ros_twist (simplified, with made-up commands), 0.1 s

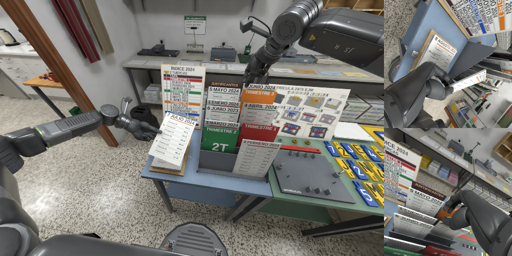R 580 -134 372, -2 15 -99, 99 -12 -4, 14, tips 15 32 125, 24 61 125, 6 61 125, -10 40 66, -22 39 59. L 448 212 169, -20 -98 2, -35 9 93, 0, tips 15 -38 124, 25 -51 126, 6 -53 125, -10 -43 56, -22 -42 51. Base. Head 8 45. Camera 74 13 601, 70 10 -71, 14 -99 0

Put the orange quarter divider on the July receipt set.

right_twist: {linear: {x: 0.097, y: -0.157, z: -0.001}, angular: {x: -0.32, y: -0.57, z: 0.17}}
right_gripper: {position: 0.013}
right_thumb: {thumb_x: 0.000, thumb_y: 0.000, thumb_z: 0.000}
right_index: {index_x: 0.000, index_y: 0.000, index_z: 0.000}
right_middle: {middle_x: 0.000, middle_y: 0.000, middle_z: 0.000}
right_ring: {ring_x: 0.000, ring_y: 0.000, ring_z: 0.000}
right_little: {little_x: 0.000, little_y: 0.000, little_z: 0.000}
left_twist: {linear: {x: 0.014, y: 0.054, z: -0.098}, angular: {x: -0.07, y: 0.60, z: 0.20}}
left_gripper: {position: 0.000}
left_thumb: {thumb_x: 0.000, thumb_y: 0.000, thumb_z: 0.000}
left_index: {index_x: 0.000, index_y: 0.000, index_z: 0.000}
left_middle: {middle_x: 0.000, middle_y: 0.000, middle_z: 0.000}
left_ring: {ring_x: 0.000, ring_y: 0.000, ring_z: 0.000}
left_little: {little_x: 0.000, little_y: 0.000, little_z: 0.000}
cmd_vel: {linear: {x: 0.000, y: 0.000}, angular: {z: 0.00}}
head: {pan: 0.00, tilt: 0.00}
